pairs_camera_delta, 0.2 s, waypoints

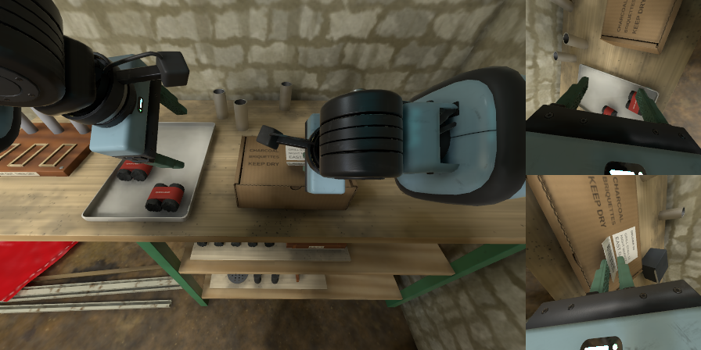R 91 -27 396, 1 3 100, 1 -100 3, 16. L -145 -65 338, 18 14 97, 0 99 -14, 85. Base. Head 3 46. Camera 1196, 0 -69 -72

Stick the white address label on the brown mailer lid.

R: position x=+0 y=+11 z=-9 | L: position x=+0 y=+0 z=+0 | base forward=+0 left=+0 turn_left=+0.0 | head pan=+0.1 tilt=+0.1
